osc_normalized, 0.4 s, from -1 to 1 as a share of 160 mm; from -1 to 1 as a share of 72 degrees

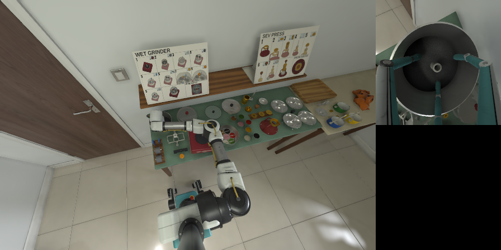R 725 69 54, 37 0 -93, 46 -87 18, 98, tips 0 -57 199, 46 26 199, -49 27 199. Base. Camera 121 -21 1013, 48 -12 -87, -25 -97 0

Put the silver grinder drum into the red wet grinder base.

[0.004, 0.000, 0.013, 0.000, 0.000, 0.000, -1.00, 0.000, -0.271, -0.026, 0.304, 0.172, -0.036, -0.263, 0.153, -0.032, 0.000, 0.000, 0.000]
